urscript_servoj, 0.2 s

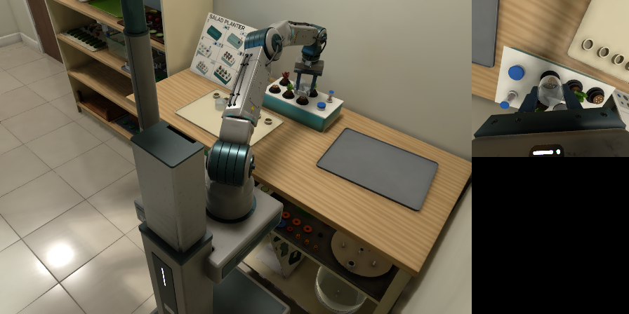R joints -28 54 -32 59 27 74 -29, 701 150 149, -1 0 -100, -47 88 1, 48. Torso joints 516. Base. Camera -504 -473 906, 59 47 -66, 65 -76 4
servoj([-0.4860, 0.9453, -0.5573, 1.0337, 0.4682, 1.2852, -0.5009])
rq_move(143)
set_torso([0.516])
set_base([0.000, 0.000, 0.0000])

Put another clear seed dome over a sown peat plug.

servoj([-0.4722, 1.0002, -0.5572, 0.9516, 0.4567, 1.3458, -0.4762])
rq_move(153)
set_base([0.000, 0.000, -0.0002])
